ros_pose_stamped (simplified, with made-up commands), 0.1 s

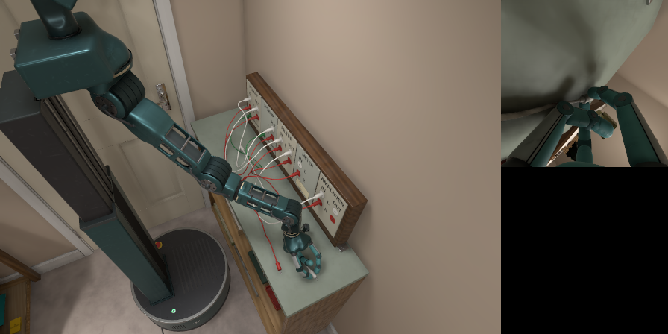R 466 -456 858, 15 -76 -63, 12 -62 78, 25, tips 0 30 106, 13 8 153, -14 8 153. Base. Camera 151 -727 1864, 23 59 -77, 92 -39 -2
pose: {position: {x: 0.4664, y: -0.4563, z: 0.8576}, orientation: {x: 0.898, y: 0.085, z: 0.043, w: 0.429}}
gripper: {position: 0.0246}
thumb: {thumb_x: 0.0000, thumb_y: 0.0301, thumb_z: 0.1062}
index: {index_x: 0.0132, index_y: 0.0076, index_z: 0.1528}
middle: {middle_x: -0.0143, middle_y: 0.0082, middle_z: 0.1535}
base: {forward: 0.0000, left: 0.0000, turn_left: 0.000}

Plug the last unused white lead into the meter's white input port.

pose: {position: {x: 0.4651, y: -0.4557, z: 0.8477}, orientation: {x: 0.902, y: 0.088, z: 0.039, w: 0.421}}
gripper: {position: 0.0075}
thumb: {thumb_x: 0.0000, thumb_y: 0.0297, thumb_z: 0.1059}
index: {index_x: -0.0068, index_y: -0.0034, index_z: 0.1398}
middle: {middle_x: 0.0057, middle_y: -0.0027, middle_z: 0.1405}
base: {forward: 0.0001, left: 0.0000, turn_left: 0.000}
